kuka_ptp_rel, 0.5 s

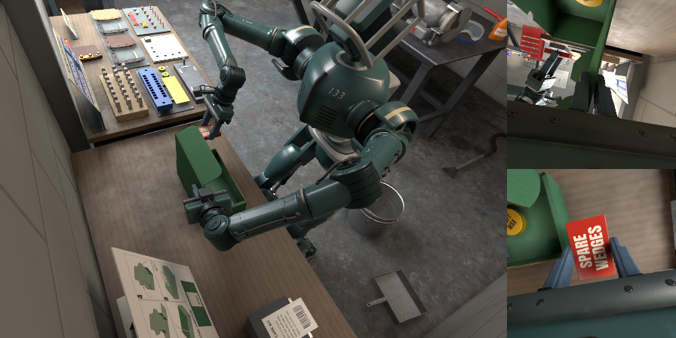R joints 102 48 -101 130 -106 81 -94, 408 -157 900, 35 -2 -94, -3 -100 1, 51. L joints 111 24 -147 70 -153 -65 65, 541 74 936, -13 -90 -42, 99 -13 -2, 9. Torso joints 312. Base. Camera 740 542 1647, -40 -50 -77, -86 49 13

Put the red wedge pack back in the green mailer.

R: PTP_REL {A1 -3.61, A2 -20.10, A3 1.11, A4 -15.64, A5 -0.51, A6 -0.32, A7 5.06}
R: GRIP(46.0)
L: PTP_REL {A1 0.16, A2 0.01, A3 -0.01, A4 0.08, A5 -0.01, A6 0.00, A7 0.11}
L: GRIP(7.3)
SET_torso({t1 -1.1})
